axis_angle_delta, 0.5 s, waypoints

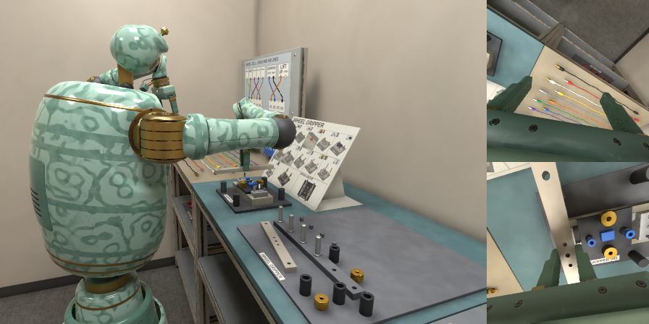R 506 -30 100, 0 0 -100, -34 -94 0, 24. L 379 299 273, 21 0 -98, -1 100 0, 110. Base. Camera -214 -864 388, 63 74 -24, 76 -65 0

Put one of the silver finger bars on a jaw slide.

right position: -0.1 -0.1 -0.8; rotation: -0.31 -0.61 -0.73 0.7; gripper: 0.0
left position: 0.0 0.0 0.0
base: 0.0 0.0 0.0
